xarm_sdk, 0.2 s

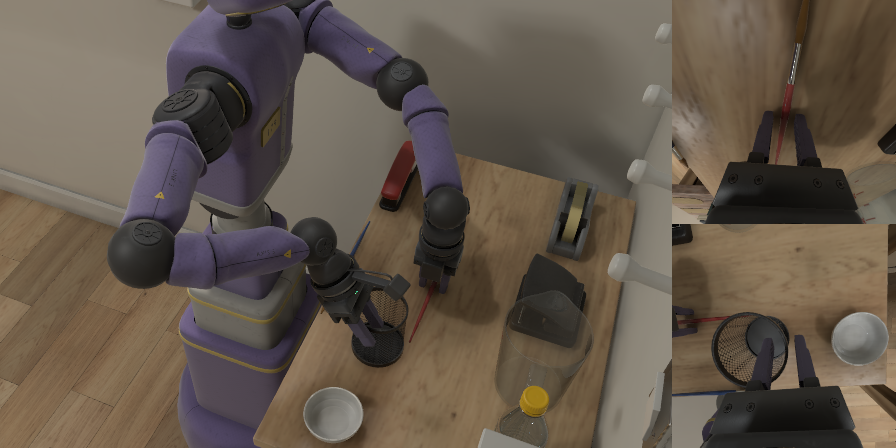R 355 -252 91, 50 0 -87, 0 -100 0, 24. L 403 -71 13, 0 0 -100, 100 -1 0, 24. Camera 534 -847 984, -25 63 -73, 93 38 1
right.set_servo_cartesian([354.6, -251.7, 90.9, 179.9, -29.9, 0.2])
right.set_gripper_position(297)
left.set_servo_cartesian([402.8, -71.4, 12.8, -179.9, -0.1, 89.4])
left.set_gripper_position(299)

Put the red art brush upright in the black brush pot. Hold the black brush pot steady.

right.set_servo_cartesian([355.0, -251.8, 90.6, 179.9, -29.9, 0.2])
left.set_servo_cartesian([402.9, -71.2, 12.9, -179.9, -0.1, 89.4])
